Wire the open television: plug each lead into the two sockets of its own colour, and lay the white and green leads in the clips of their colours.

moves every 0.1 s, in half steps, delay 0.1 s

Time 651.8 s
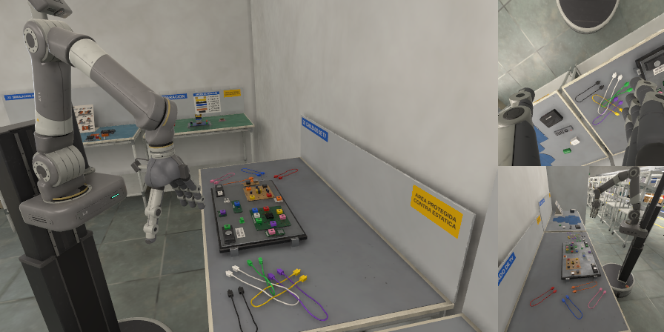C521 R443601430500600500540500591152t500408676i530590678m500590678r470590678e367486474

hold
Ri500503499r500503499
Ri500513494r500513494
Ri500520490r500520490
Ri500528482r500528482
Ri500522485r500522485
Ri500515489r500515489
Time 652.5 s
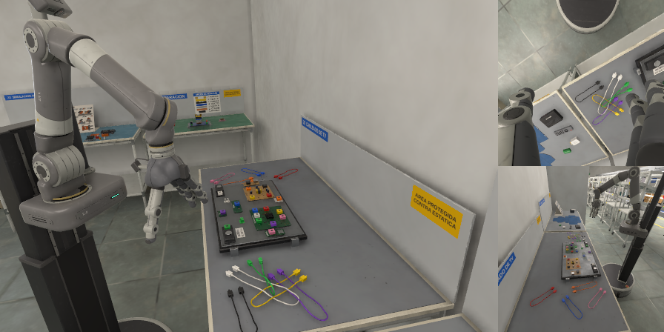C521 R443601430500600500540500591152t500407676i530613666m500590678r470613666e367486474

Ri500508494r500508494
hold
Rt500501500m500499500
R491518494500504500500t500509500m500491500
R475546487500508500500t500512500m500488500
R459570479500512500500t500511500m500489500
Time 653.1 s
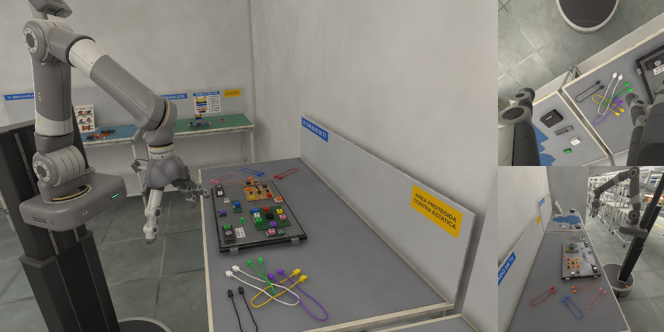C521 R443602430500600500541500591152t500409676i530624658m500588679r470624658e367486473

R449584473500514500500t500509499m500490499
R445594471500516500500t500508499m500489499
R445596471500516500500t500507500m500489500
R448590471499516498500t500507500m500488500
R453580475499514498500t500507500m500488500
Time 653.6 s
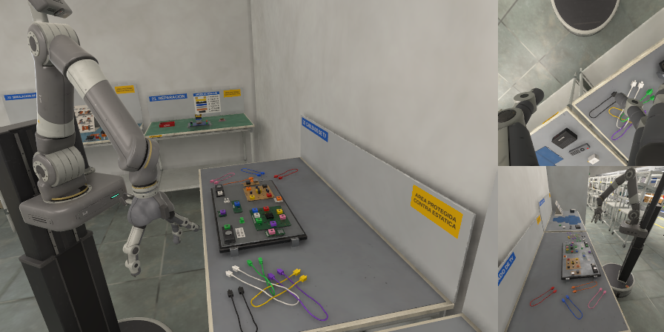C521 R428629422499600501555500584119t500425676i530623658m500567678r470623658e375490466

R464562482500510500500t500507500m500488500
R476542488500506500500t500508500m500488500
R487522492499504498500t500508499m500488499
Rt500509500m500488495
R498500501t500510500m500488489
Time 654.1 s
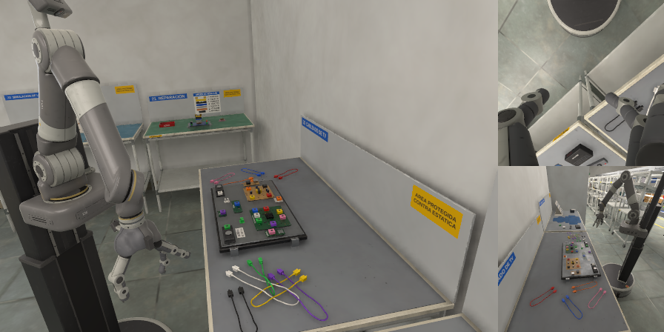C521 R421641418500600500561500579094t500434676i530623658m500551678r470623658e379493460

Rt500510500m500487483
Rt500510500m500489487
Rt500509499m500489492 B500500501
Rt500511493m500490498 B500500506
Rt500512488m500494499 B500500513
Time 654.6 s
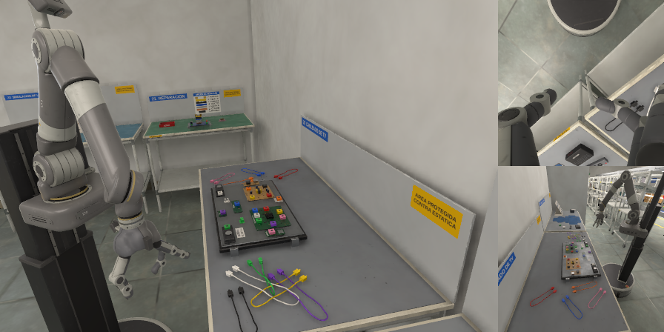C521 R420641418500600500561500579062t500447676i530623658m500532661r470623658e378493461

Rt500512485m500495500 B500500520
Rt500513487m500497500 B500500525
R501500502t500510492 B500500531
Rt500508496 B500500538
Rt500506499 B500500544
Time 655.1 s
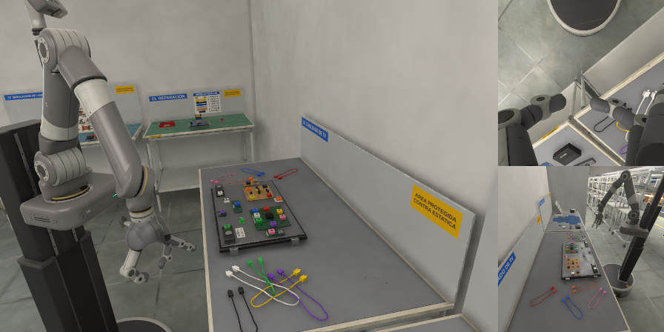C521 R426641426500600500555500584034t500466658i530623658m500524660r470623658e381493465

Rt500505501 B500500548
Rt500503500m500499499 B500500553
Rt500507498i500499501m500491496r500499501 B500500558
Rt500501499i500501499m500497499r500501499 B500500563
Rt500506498i500498501m500490496r500498501 B500500567
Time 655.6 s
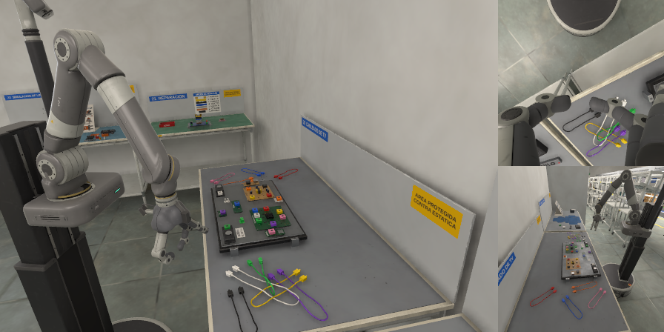C521 R437641447500600500537500593025t500473657i530623658m500522659r470623658e385493476

R501500502t500500501i500502498m500505502r500502498 B500500571
Ri500504497r500504497 B500500574
Ri500505496m500507503r500505496 B500500576
Rt500499501 B500500579
Ri500501499r500501499 B500500580
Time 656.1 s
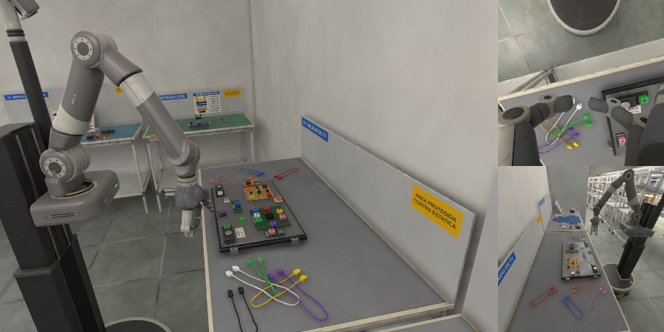C521 R445641480500600500510500599023t500476657i530624658m500522659r470624658e387493493

B500500582
B500500582
B500500583
B500500583
B500500583
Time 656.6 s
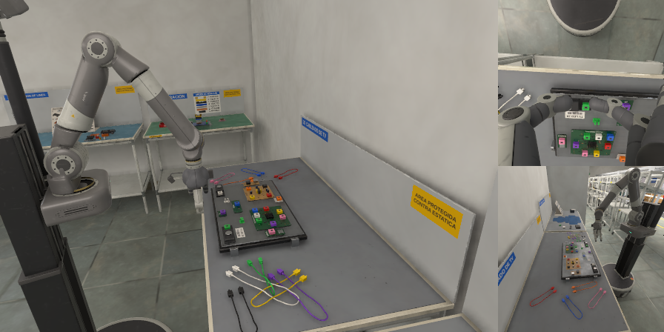C521 R443641518500600500479500598025t500475658i530624657m500523660r470624657e384493513

B500500580
B500500579
B500500577
B500500574
B500500570
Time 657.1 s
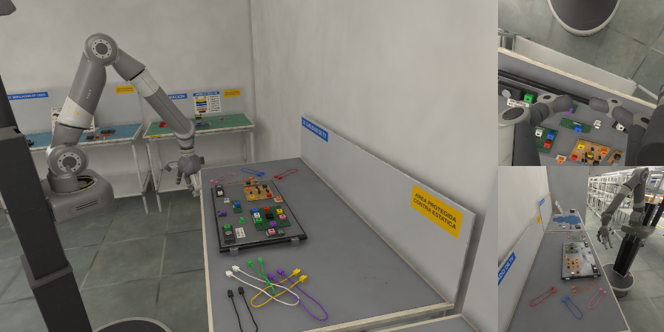C521 R429641553500600500450500586025t500475658i530624657m500523660r470624657e374493529

B500500567
B500500563
B500500559
B500500554
B500500549
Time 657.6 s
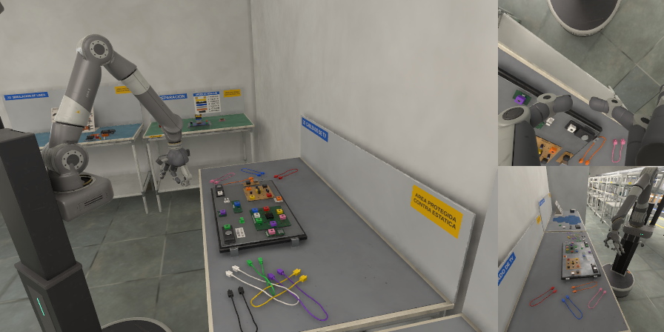C521 R411641577500600500429500571025t500475658i530624657m500523660r470624657e363493540

R500500497 B500500543
B500500537
B500500532
B500500526
B500500519
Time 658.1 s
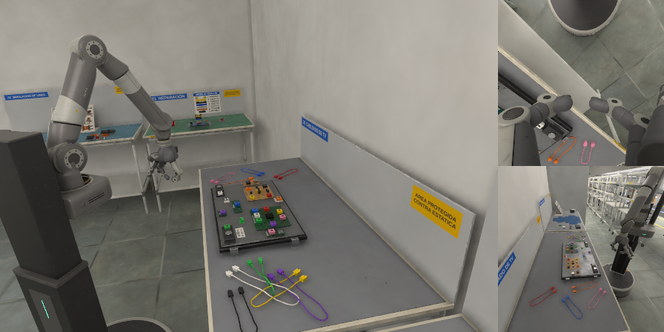C521 R396641589500600500419500559025t500475658i530624657m500523660r470624657e355493546

B500500512
R502498499 B500500506
B503500502
R502500499 B512500500
B524500499
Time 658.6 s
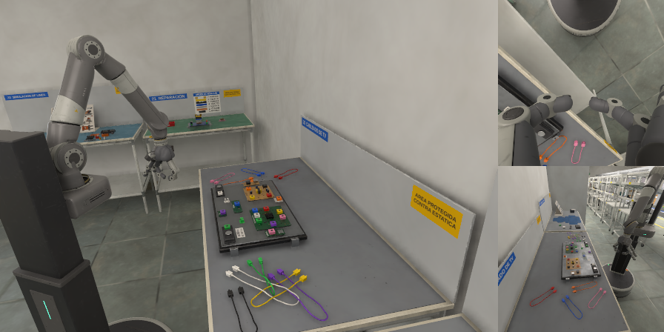C521 R392641592500600500417500555025t500475658i530624657m500523660r470624657e353493547

B536500499
B546500500
B553500500
B558500499
B562500499
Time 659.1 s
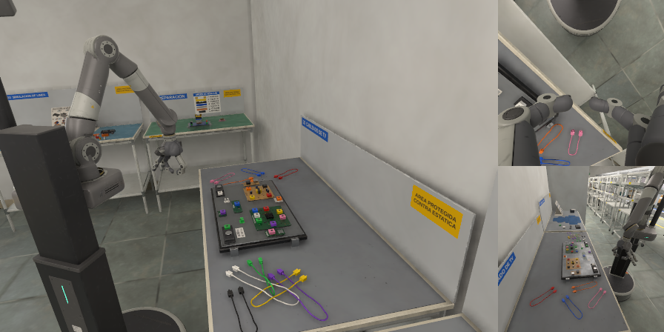C521 R399641612500600501417500555025t500475658i530624657m500523660r470624657e360493567

B563500500
B562500500
B558500500
B551500500
B544500500
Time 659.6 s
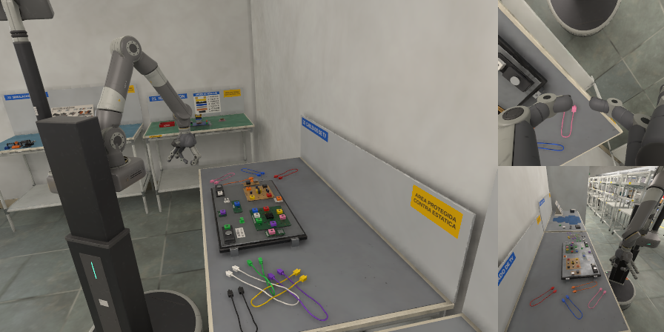C521 R411641644500600500417500555025t500475658i530624657m500523660r470624657e372493599

B534500499
B523500499
B511500500
hold
hold
